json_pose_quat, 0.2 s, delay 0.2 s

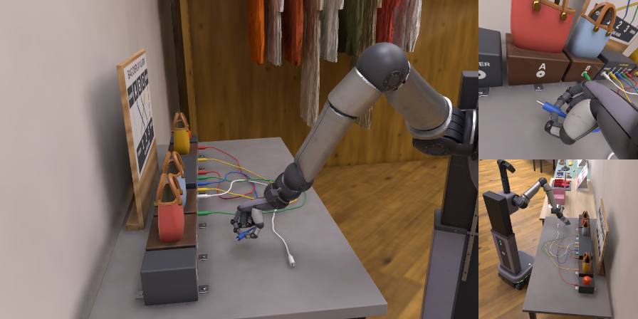R 310 -553 55, 43 -13 -89, -30 -96 0, 2, tips 14 27 90, 16 47 92, 5 38 53, -8 36 47. Base. Camera 1062 -195 562, -85 -40 -35, -42 91 -4
{"arm": {"position": [0.310, -0.553, 0.055], "rotation": [0.035, 0.961, -0.145, 0.231], "gripper": 0.002, "thumb": [0.014, 0.027, 0.090], "index": [0.016, 0.047, 0.092], "middle": [0.005, 0.038, 0.053], "ring": [-0.008, 0.036, 0.047]}, "base": [0.000, 0.000, 0.000]}

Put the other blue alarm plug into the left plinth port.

{"arm": {"position": [0.315, -0.581, 0.051], "rotation": [0.093, 0.891, -0.395, 0.205], "gripper": 0.000, "thumb": [0.016, 0.040, 0.084], "index": [0.017, 0.035, 0.085], "middle": [0.005, 0.038, 0.052]}}
